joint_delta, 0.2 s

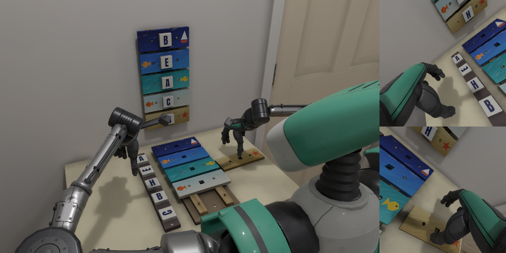R joints 104 43 -91 112 61 -78 71, 526 -82 1004, 1 0 -100, 100 3 1, 74, tips 15 2 124, 23 91 125, 6 92 125, -10 40 66, -21 39 60. L joints 136 79 -111 119 81 -74 41, 483 302 1084, -1 0 -100, -100 0 1, 73, tips 15 -3 124, 24 -90 125, 6 -91 125, -10 -40 66, -21 -39 59. Torso joints 244. Base. Camera -214 417 1617, 79 -35 -51, -41 -91 0

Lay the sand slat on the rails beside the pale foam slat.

R489551497546492505497501t500499500i500501500m500500500r500501499l500501499 L500500500499500500499499t500500500m500500500r500500500l501500500 B500500500
